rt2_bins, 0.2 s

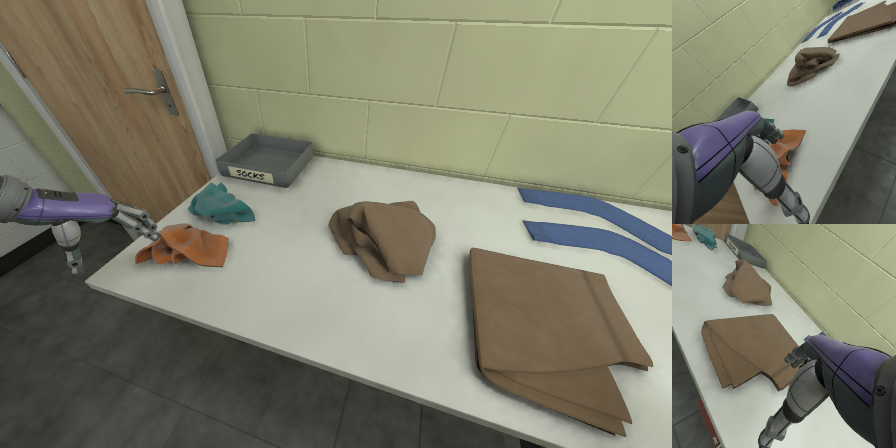R 380 -419 952, 0 0 -100, 91 42 0, 96, tips 15 -12 123, 21 106 124, 4 106 125, -13 107 122. L 381 481 931, 0 0 -100, -87 49 0, 96, tips 15 12 123, 21 -106 124, 4 -106 125, -13 -107 122. Base. Head 15 42. Camera 180 23 1277, 72 19 -67, 26 -97 0

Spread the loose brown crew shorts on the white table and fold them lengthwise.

0 128 128 128 128 128 128 0 128 128 128 128 128 128 128 128 128 128 128 128 128 128 128 128 128 128 0 128 128 128 128 128 128 128 128 128 128 128 128 137 151 126 128 128
